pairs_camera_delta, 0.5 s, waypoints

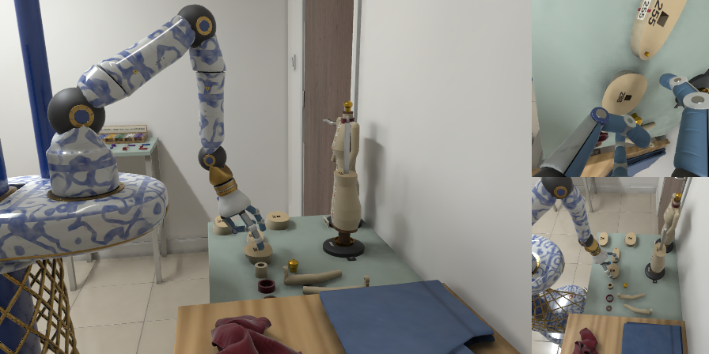R -45 173 1192, 38 90 23, 92 -36 -13, 94, tips 0 27 98, 60 34 146, -60 34 147. Base. Camera 533, -2 -97 -26

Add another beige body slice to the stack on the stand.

position x=+0 y=+13 z=+1 rotation rx=-0.1 ry=-0.4 rz=+0.4 grip=+1 thumb thumb_x=+0 thumb_y=+0 thumb_z=+2 index index_x=+0 index_y=+0 index_z=+0 middle middle_x=+0 middle_y=+0 middle_z=+0 | base forward=+0 left=+0 turn_left=+0.0
